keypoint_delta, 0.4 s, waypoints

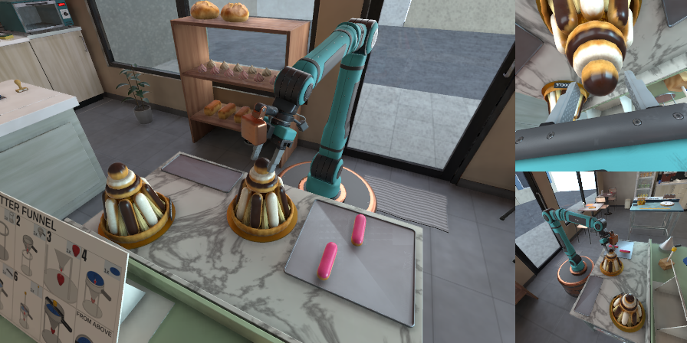R 14 445 607, -35 89 -28, 62 0 -79, 66. Camera 1444, 0 62 78, 100 0 0

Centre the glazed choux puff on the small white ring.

R525445536502501491512501500
